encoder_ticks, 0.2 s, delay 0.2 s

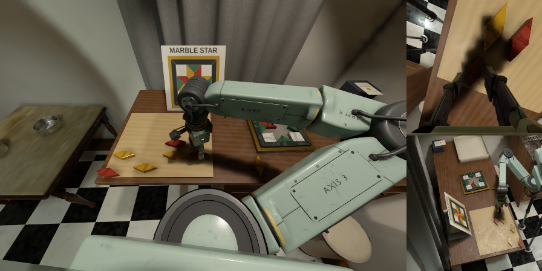R joints 65 108 -74 142 -66 85 -40, 503 54 860, 0 0 -100, 88 47 0, 45. Torso joints 581. Base. Camera 230 7 1303, 61 6 -79, 10 -100 0
2787,3282,1208,3662,1296,3017,1596,45,581,0,0,2048

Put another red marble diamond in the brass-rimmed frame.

2780,3272,1168,3675,1256,2997,1606,45,581,0,0,2048
